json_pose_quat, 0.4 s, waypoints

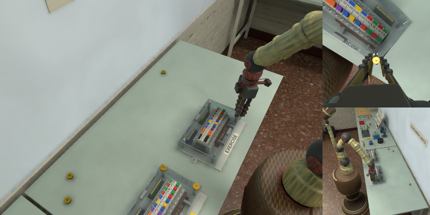R 307 -292 86, 1 -1 -100, 45 -89 1, 23. Base. Camera 371 571 975, 23 -63 -74, -94 -34 0
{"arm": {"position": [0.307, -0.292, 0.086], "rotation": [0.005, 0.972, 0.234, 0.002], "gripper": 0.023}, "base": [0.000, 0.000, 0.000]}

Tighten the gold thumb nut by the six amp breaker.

{"arm": {"rotation": [0.002, 0.979, -0.205, 0.001], "gripper": 0.014}}
